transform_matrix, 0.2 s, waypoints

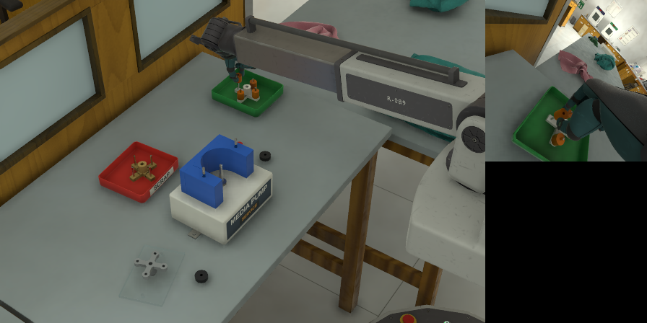R 819 -232 65, 0 0 -100, 1 -100 0, 0, tips 15 34 122, 16 63 122, 7 32 70, -8 29 64, -17 31 56. Base. Camera -203 1195 1337, 43 -60 -67, -82 -57 -2
matrix: 1.000 0.011 -0.002 0.819 0.011 -1.000 -0.001 -0.232 -0.002 0.001 -1.000 0.065; gripper: 0.000; thumb: 0.015 0.034 0.122; index: 0.016 0.063 0.122; middle: 0.007 0.032 0.070; ring: -0.008 0.029 0.064; little: -0.017 0.031 0.056
base: 0.000 0.000 0.000

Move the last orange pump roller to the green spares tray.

matrix: 1.000 0.011 -0.002 0.820 0.011 -1.000 -0.001 -0.232 -0.002 0.001 -1.000 0.063; thumb: 0.016 0.045 0.118; index: 0.017 0.051 0.119; ring: -0.008 0.029 0.062; little: -0.016 0.031 0.057
